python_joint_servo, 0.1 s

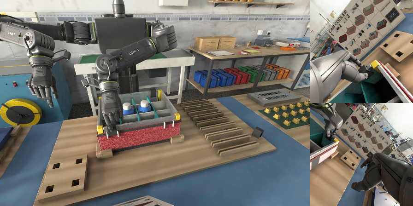R joints 119 74 -120 123 65 -61 56, 493 -296 206, 0 0 -100, 100 0 0, 32, tips 13 8 104, 13 70 105, 5 37 62, -8 34 55, -18 33 50. L joints 94 -5 -106 66 60 -67 81, 606 -113 140, 3 2 -100, -100 2 -3, 7, tips 13 -27 104, 13 -55 106, 5 -38 53, -9 -36 47, -17 -32 45. Torso joints 728. Base. Camera 1034 -86 482, -82 25 -52, 28 96 1
right.servo_j([2.078, 1.296, -2.089, 2.148, 1.138, -1.056, 0.979])
right.gripper.move(0.032)
right.move_thumb(0.013, 0.008, 0.104)
right.move_index(0.013, 0.070, 0.105)
right.move_middle(0.005, 0.037, 0.062)
right.move_ring(-0.008, 0.034, 0.055)
right.move_little(-0.018, 0.033, 0.050)
left.servo_j([1.632, -0.087, -1.854, 1.154, 1.049, -1.166, 1.417])
left.gripper.move(0.007)
left.move_thumb(0.013, -0.027, 0.104)
left.move_index(0.013, -0.055, 0.106)
left.move_middle(0.005, -0.038, 0.053)
left.move_ring(-0.009, -0.036, 0.047)
left.move_little(-0.017, -0.032, 0.045)
torso.move(0.728)
base.move(0.000, 0.000, 0.000)

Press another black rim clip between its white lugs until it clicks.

right.servo_j([2.076, 1.296, -2.090, 2.148, 1.135, -1.054, 0.980])
right.move_thumb(0.012, 0.009, 0.104)
right.move_little(-0.018, 0.033, 0.049)
left.servo_j([1.609, -0.083, -1.825, 1.153, 1.020, -1.183, 1.406])
left.gripper.move(0.008)
left.move_thumb(0.013, -0.026, 0.104)
left.move_index(0.013, -0.056, 0.106)
left.move_ring(-0.009, -0.036, 0.046)
left.move_little(-0.017, -0.032, 0.046)
torso.move(0.729)
